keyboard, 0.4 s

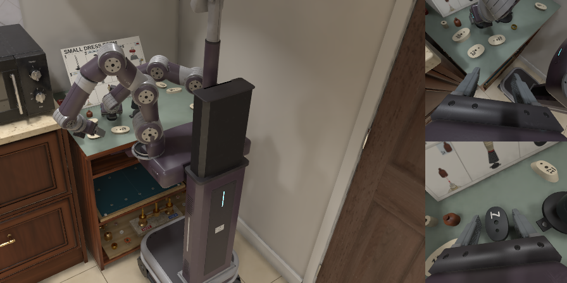R -417 1063 1689, -19 70 69, 96 -2 28, 69. L -412 945 1354, 22 70 68, 95 1 -32, 69. Base. Camera 1884, 4 58 81, 100 -7 0

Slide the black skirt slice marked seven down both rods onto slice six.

R> x34
